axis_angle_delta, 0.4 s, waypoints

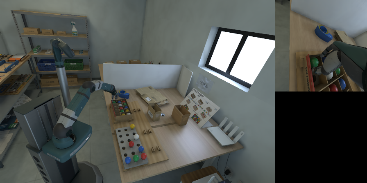R 53 691 864, -6 -10 -99, 9 99 -10, 31, tips 16 15 124, 14 76 125, 7 45 63. Base. Camera 692 -426 1761, -27 82 -51, 93 37 10

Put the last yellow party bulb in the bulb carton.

position: 5.6 -3.9 1.8; rotation: -0.13 -0.07 -0.99 4.7; gripper: 3.1; thumb: -0.1 0.0 0.0; index: 0.1 0.1 0.0; middle: 0.0 -0.1 0.9
base: 0.0 0.0 0.0
